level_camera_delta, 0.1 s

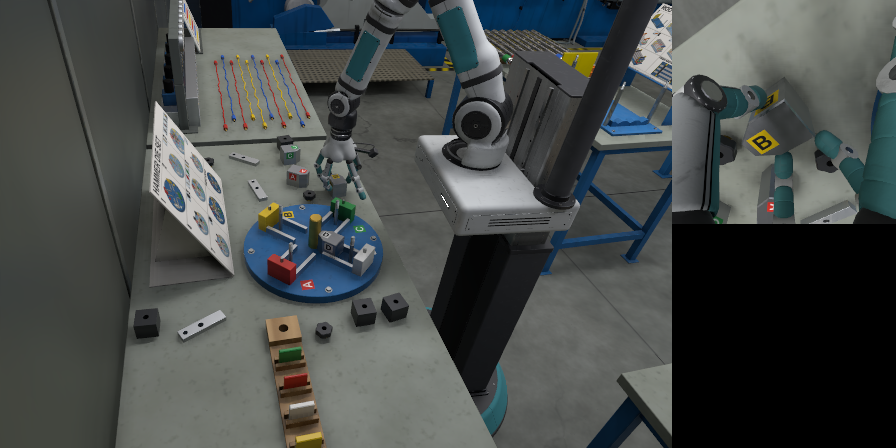R 64 787 1197, 0 100 0, -94 0 -35, 57, tips 0 -36 147, 111 -36 131, 22 31 146, -21 29 147, -112 -36 130. Base. Camera 835, 5 62 78, 100 -8 0

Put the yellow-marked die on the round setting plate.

R500500500500500500490t500505500i502499499m497496500r504495500l500500500 B500500500
